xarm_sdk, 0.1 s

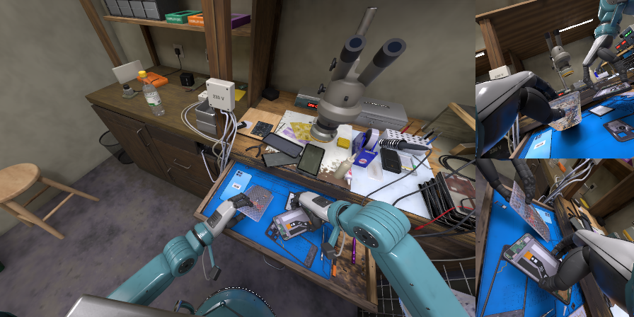R 411 -161 95, 0 0 -100, 87 49 0, 58, tips 15 9 124, 21 80 125, 4 83 125. L 411 10 100, 53 -64 -56, -60 18 -78, 14, tips 15 -32 124, 21 -61 125, 4 -61 125. Base. Camera 194 11 585, 65 9 -75, 14 -99 0
right.set_servo_cartesian([411.3, -161.0, 94.7, 179.7, 0.0, 119.2])
right.set_gripper_position(510)
right.move_thumb(15.1, 9.0, 124.3)
right.move_index(21.2, 80.3, 125.1)
right.move_middle(3.9, 83.0, 125.4)
left.set_servo_cartesian([410.8, 10.0, 100.2, -125.4, -16.7, -129.0])
left.set_gripper_position(122)
left.move_thumb(14.7, -32.3, 124.4)
left.move_index(21.4, -61.2, 124.9)
left.move_middle(3.9, -61.0, 125.4)
base.move(0.0, 0.0, 0.0)

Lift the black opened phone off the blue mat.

right.set_servo_cartesian([411.2, -160.9, 95.1, 179.7, 0.0, 119.2])
right.set_gripper_position(377)
right.move_thumb(16.1, 24.2, 123.2)
right.move_index(21.1, 72.5, 124.2)
right.move_middle(3.9, 76.2, 124.4)
left.set_servo_cartesian([410.7, 10.3, 100.3, -125.5, -16.7, -128.9])
left.set_gripper_position(108)
left.move_thumb(14.8, -34.3, 124.4)
left.move_index(21.4, -61.3, 124.9)
left.move_middle(3.9, -59.4, 125.4)
base.move(0.0, -0.1, 0.0)
